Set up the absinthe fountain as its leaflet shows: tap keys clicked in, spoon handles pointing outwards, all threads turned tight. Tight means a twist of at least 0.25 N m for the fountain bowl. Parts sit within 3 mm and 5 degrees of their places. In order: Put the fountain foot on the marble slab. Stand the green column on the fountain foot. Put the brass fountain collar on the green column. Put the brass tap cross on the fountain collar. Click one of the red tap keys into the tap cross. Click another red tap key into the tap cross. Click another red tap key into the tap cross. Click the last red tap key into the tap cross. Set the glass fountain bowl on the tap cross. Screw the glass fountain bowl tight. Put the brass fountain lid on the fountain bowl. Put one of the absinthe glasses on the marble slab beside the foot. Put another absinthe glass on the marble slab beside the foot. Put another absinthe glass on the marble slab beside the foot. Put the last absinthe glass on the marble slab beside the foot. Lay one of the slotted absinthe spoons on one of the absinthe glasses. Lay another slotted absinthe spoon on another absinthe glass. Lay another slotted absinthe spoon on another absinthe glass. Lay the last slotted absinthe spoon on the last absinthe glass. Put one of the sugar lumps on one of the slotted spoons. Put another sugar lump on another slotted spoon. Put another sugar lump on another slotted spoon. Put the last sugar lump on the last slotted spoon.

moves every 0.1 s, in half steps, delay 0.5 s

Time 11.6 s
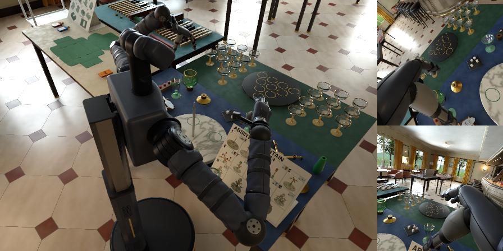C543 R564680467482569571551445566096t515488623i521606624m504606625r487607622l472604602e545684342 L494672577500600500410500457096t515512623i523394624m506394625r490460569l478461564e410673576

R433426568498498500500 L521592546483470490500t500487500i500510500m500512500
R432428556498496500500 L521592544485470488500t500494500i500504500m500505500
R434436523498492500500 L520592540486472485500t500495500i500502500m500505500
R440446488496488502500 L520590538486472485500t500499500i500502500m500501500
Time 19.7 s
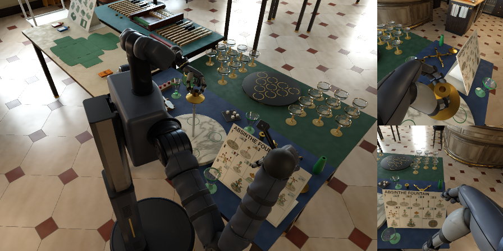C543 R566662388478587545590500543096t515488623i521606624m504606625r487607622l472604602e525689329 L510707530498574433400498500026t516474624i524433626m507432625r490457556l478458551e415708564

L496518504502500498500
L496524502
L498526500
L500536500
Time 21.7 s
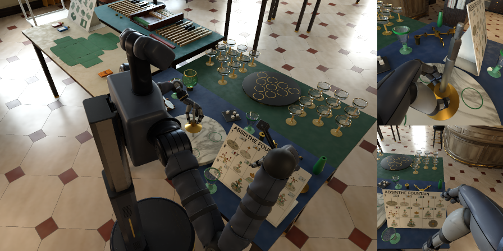C543 R566662389478587545590500543096t515488623i521606624m504606625r487607622l472604602e525689329 L509759530498574433400499502027t515475624i524434625m506432625r490457556l478458551e409724545

L500504500t500501500i500499500m500499500
Lt500502500i500498500m500498500
L500502500t500503500i500497500m500497500
Lt500504500i500496500m500496500
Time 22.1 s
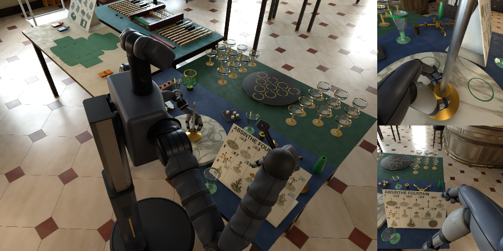C543 R566662389478587545590500543096t515488623i521606624m504606625r487607622l472604602e525689329 L509774529498574433400499502027t515475624i524434625m506432625r490457556l478458551e412728541

L500500502t500507500i500491500m500492500r500501504l501502503
L501492510t500505500m500494500r500501503l500501503
L500484520r500502507l500501504
L500474534r500501504
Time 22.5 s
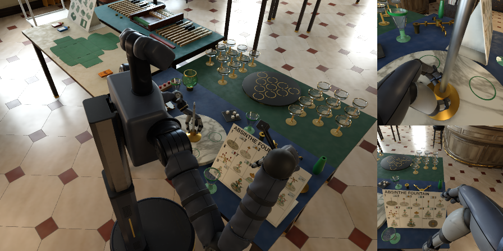C543 R566662388478587545590500543096t515488623i521606624m504606625r487607622l472604602e525689329 L509776529498574433400499502031t516477625i524432626m506430625r490457556l478458551e412728540

L501466544l501502504
L501468542r500500502
L500476534r500501503l501501503
L500486518r500500502
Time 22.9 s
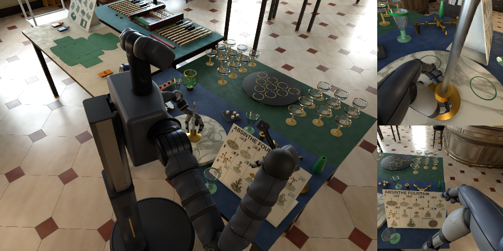C543 R566662388478587545590500543096t515488623i521606624m504606625r487607622l472604602e525689329 L509775531498574433400499502045t515483625i524424626m506423625r490458559l478459554e412728541

L501494506r500500502
Li499500500l500500501
hold
L500498504500498500500t500504500i500496500m500496500
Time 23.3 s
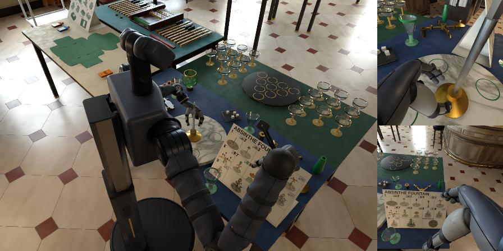C543 R566662389478587545590500543096t515488623i521606624m504606625r487607622l472604602e525689329 L509769539498574433400499502046t515484625i524423626m506423625r490460563l479461558e413726545

L501484524500494500500t500506500i500494500m500494500
L501466550502488500500
L504448578504480500500
L505436598504474500500
L504434610506468501500
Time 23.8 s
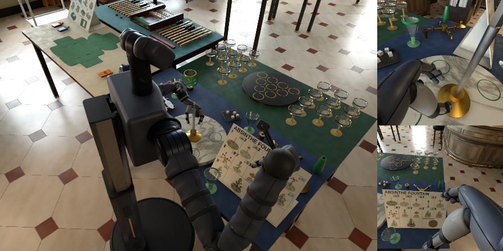C543 R566662389478587545590500543096t515488623i521606624m504606625r487607622l472604602e525689329 L509767541498574433400499502046t515484625i523423626m506423625r490460566l478461560e413725547

L502438612506464501500
L500444613506462501500
L497452617506464501500
L495462621506472501500
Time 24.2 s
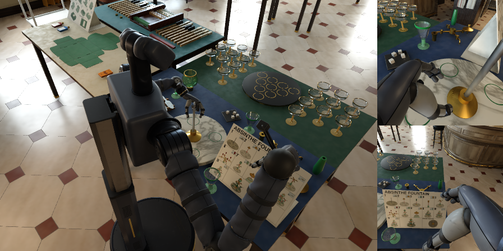C543 R566662388478587545590500543096t515488623i521606624m504606625r487607622l472604602e525689329 L510759554506575435400499490057t515489625i524417626m506417625r490460566l478461560e412720552

L493472619504478502500
L493480601504484502500
L492488575504490502500
L494494539
